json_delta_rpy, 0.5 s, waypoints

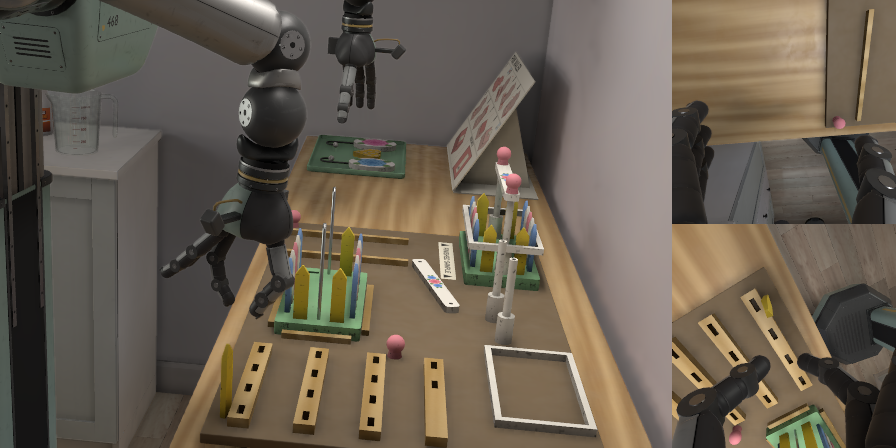R 465 -378 150, -11 -2 -99, -96 25 10, 24, tips 0 -22 144, 23 100 132, 0 20 146, -23 102 129. L 407 425 228, 0 0 -100, 0 -100 0, 126, tips 0 76 145, 23 -74 147, 0 -74 147, -23 -74 147. Base. Camera 817 -1439 631, -21 92 -32, 97 24 7

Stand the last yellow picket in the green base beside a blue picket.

{"right": {"position": {"x": -3.2, "y": -46.4, "z": -14.6}, "rotation": {"roll": 2.6, "pitch": -0.3, "yaw": 13.2}, "thumb": {"thumb_x": 0.0, "thumb_y": -0.5, "thumb_z": -0.1}, "index": {"index_x": 0.0, "index_y": 3.5, "index_z": -3.3}, "middle": {"middle_x": 0.0, "middle_y": 0.0, "middle_z": 0.1}, "ring": {"ring_x": 0.0, "ring_y": -0.2, "ring_z": 0.2}}, "left": {"position": {"x": 0.2, "y": -0.2, "z": 0.7}}, "base": {"forward": -0.1, "left": 0.1, "turn_left": 0.0}}
